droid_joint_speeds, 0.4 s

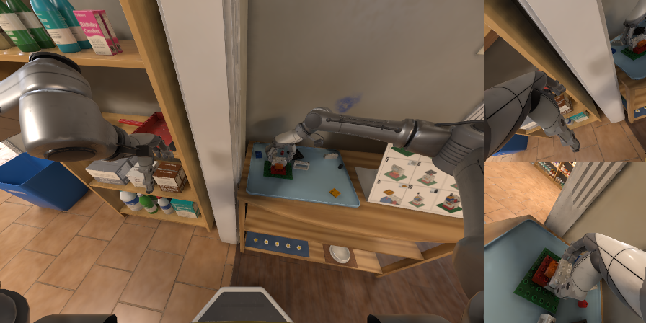R joints 70 59 -74 100 106 -48 -35, 647 -165 61, 1 0 -100, 15 99 0, 57, tips 13 14 134, 26 87 135, 7 87 135, -11 47 60. L joints 58 75 -29 141 -107 98 -108, 432 225 230, 0 0 -100, -100 0 0, 104, tips 9 10 133, 25 -112 135, 6 -113 135, -11 -113 131. Torso joints 623. Base. Camera 136 0 563, 70 0 -71, 0 -100 0

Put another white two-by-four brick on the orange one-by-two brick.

[-0.02, -0.01, -0.01, 0.00, -0.02, 0.02, 0.00, 0.59, 0.000, 0.000, 0.000, 0.000, 0.000, 0.000, 0.000, 0.000, 0.000, 0.000, 0.000, 0.000, 0.00, 0.00, 0.00, 0.00, 0.00, 0.00, 0.00, 0.00, 0.000, 0.000, 0.000, 0.000, 0.000, 0.000, 0.000, 0.000, 0.000, 0.000, 0.000, 0.000, 0.000, 0.000, 0.000, 0.000]
